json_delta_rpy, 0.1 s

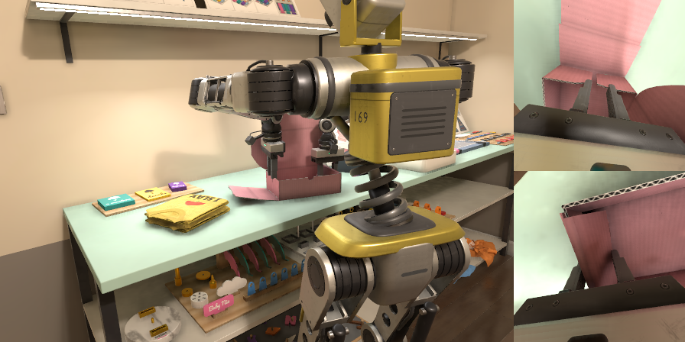R 489 -132 29, 0 1 -100, 0 100 1, 42. L 498 79 76, 8 -1 -100, 100 -1 8, 28. Base. Camera -636 446 387, 94 -26 -24, -27 -96 -4

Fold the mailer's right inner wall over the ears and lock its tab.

{"right": {"position": {"x": 0.1, "y": -3.7, "z": -0.8}, "grip": 0.26}, "left": {"grip": 0.26}}
